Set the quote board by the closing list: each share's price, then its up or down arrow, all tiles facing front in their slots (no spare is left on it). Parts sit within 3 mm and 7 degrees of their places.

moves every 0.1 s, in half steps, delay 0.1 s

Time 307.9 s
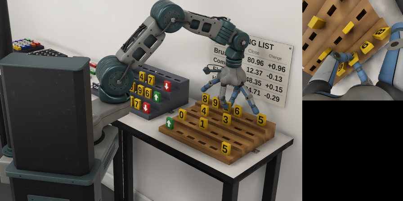C525 R575682637497600504572500570009t500485658i624500638m500513658r376500638e514591613

Rt500504497m500491496
Rt500506496
Rt500509496m500494496
hold
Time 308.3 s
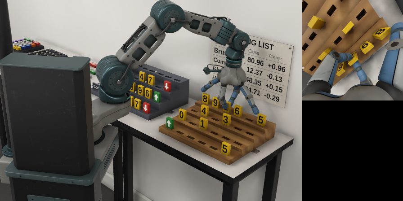C525 R575682637497600504572500570008t500484657i624500638m500511658r376500638e514591613

hold
hold
R500486500
R500470500
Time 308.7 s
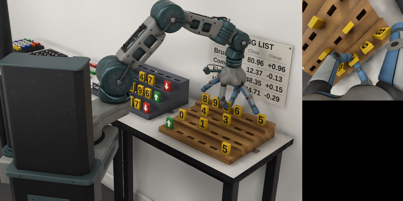C525 R575682637497600504572500570008t500487657i624500638m500513658r376500638e514591613

R500448500
R496432501
R482418514
R465414527
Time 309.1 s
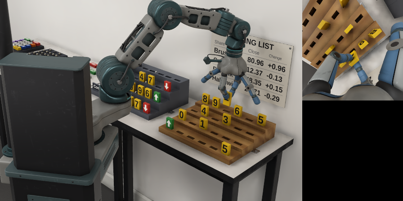C525 R575670637497600504572499569008t500487657i624500638m500513658r376500638e511588612

R444428546
R428450557
R419470565
R415482566
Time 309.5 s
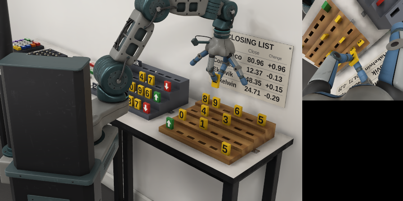C525 R562656647497600504572499570008t500487657i624500638m500513658r376500638e501582614

R414488568
R414490568
R414492568
R414492568500500502500
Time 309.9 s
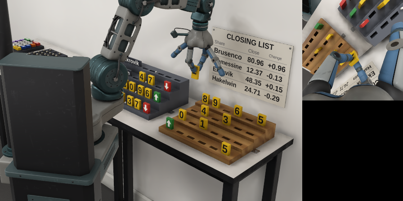C525 R543653662497600504572499569008t500487657i624500638m500513658r376500638e488579618

R414490568
R414490568
R412490569
R412490569
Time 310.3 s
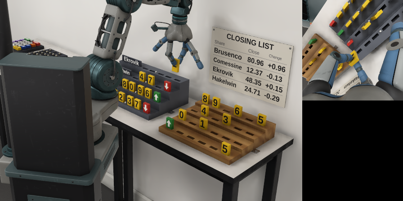C525 R525651677497600504572500569008t500487657i624500638m500513658r376500638e477577623

R414490568
R414492570
R414494570
R416498568
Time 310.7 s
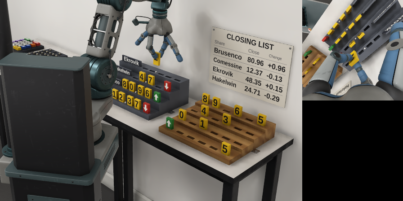C525 R506649691497600504572500569007t500487657i624500638m500513658r376500638e469578628

R417512565
R422530560
R442554546e470516535
R465570529
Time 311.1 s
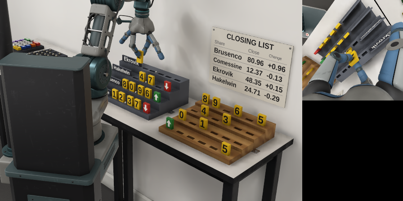C525 R489654705496600504572500569007t500487657i624500638m500513658r376500638e463580636

R484568513
R496554503
R502538498
R502528498
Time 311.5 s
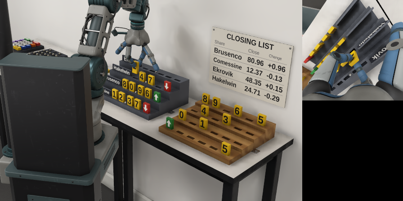C525 R485667707496600504572500569007t500487657i624500638m500513658r376500638e460583641

R500514500
R500504500
hold
hold
R500502500502500498500
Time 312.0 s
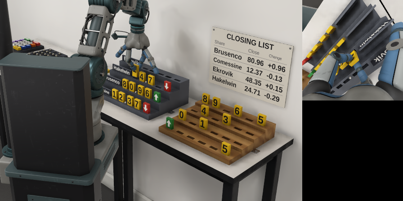C525 R485670707496600504572500569007t500487657i624500638m500513658r376500638e460583641

R500506500505500495500
R498508500507500495500
R500508498505500495500
R500510498503500495500
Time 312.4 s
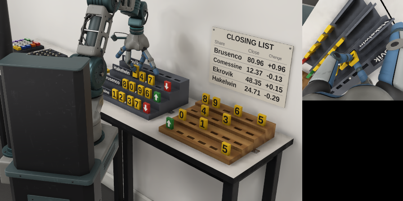C525 R485671707499600507572496569007t500487657i624500638m500513658r376500638e459582640

R498514500
R498518500
R500518500
R502512500
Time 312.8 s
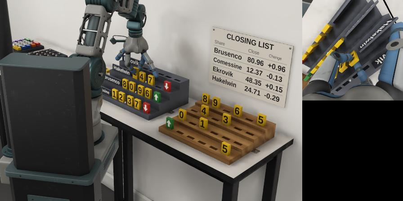C525 R485674707501600508572493569007t500487657i624500638m500513658r376500638e458582640

R500504500
hold
hold
R500500500t500500501m500499499
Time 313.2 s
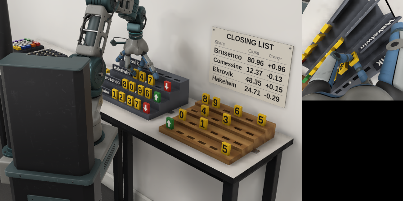C525 R485675707501600508572493569007t500487657i624500638m500513658r376500638e458582641

R500502500t500499500m500501500
Rt500498500m500502500
Rt500496499m500504500
Rt500494500m500507500
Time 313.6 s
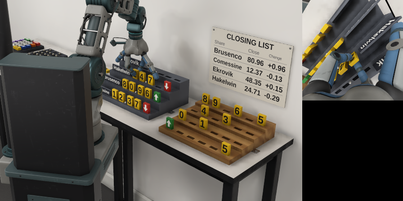C525 R485675707501600508572493569011t500485657i624500638m500515659r376500638e458582641

Rm500505499
Rt500498500
R500498500m500500499
R500486500
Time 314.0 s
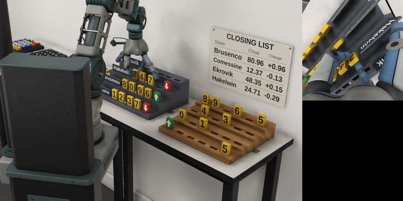C525 R485676707501600508572493569022t500480657i624500638m500520658r376500638e458582641

R502470498
R509458484
R522452469498500502500
R540462443
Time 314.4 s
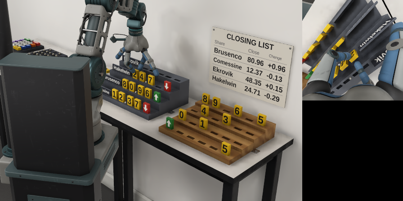C525 R486670706501600508572493569021t500480657i624500638m500520657r376500638e458581638

R554478422
R562492410
R561502408498500502500
R561510408
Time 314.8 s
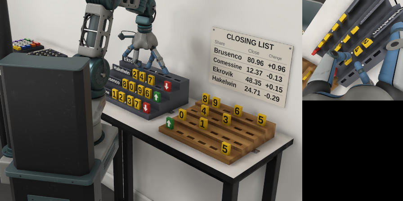C525 R496665691500600508572494569021t500480657i624500638m500520657r376500638e460576628

R561510408496500501500
R561510408
R562510410
R562510410498500502500
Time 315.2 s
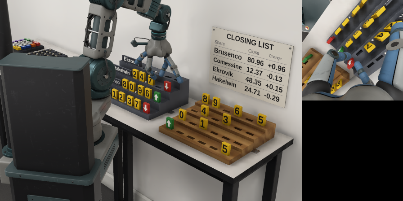C525 R510667671499600507572496570021t500480657i624500638m500520657r376500638e464574619

R561510408
R561512408
R561512408496500501500
R562510410
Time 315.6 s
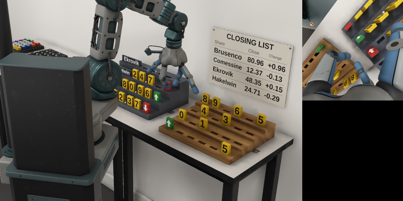C525 R523669652498600507572497570021t500480657i624500638m500520657r376500638e469573612

R562510410
R561510408498502500500
R562512410
R560520413498500500500
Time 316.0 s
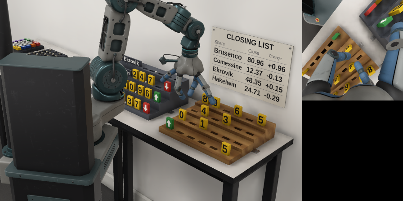C525 R536671633497600505572498570021t500480657i624500638m500520657r376500638e477574607

R557530417498500500500
R542544436
R526552458498500500500
R513548481
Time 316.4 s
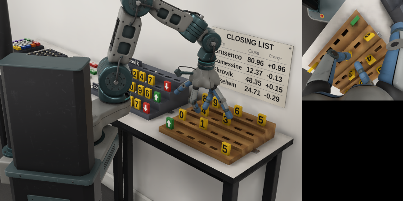C525 R548678616496600505572499570021t500480657i624500638m500520657r376500638e489575602

R503538495
R498530500
R498522502
hold
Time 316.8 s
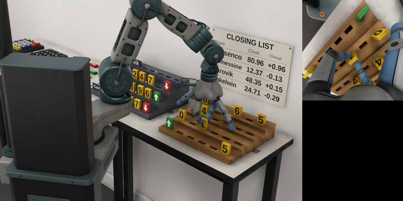C525 R549687613496600504572500570021t500480657i624500638m500520657r376500638e495577602

R500502500
hold
hold
Rt500506500m500494500
hold
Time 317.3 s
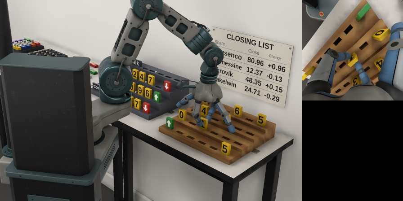C525 R549688613496600504572500570021t500480657i624500638m500520657r376500638e496578602

Rm500494500
Rm500495500
Rt500501501m500495500
Rt500502501m500494500
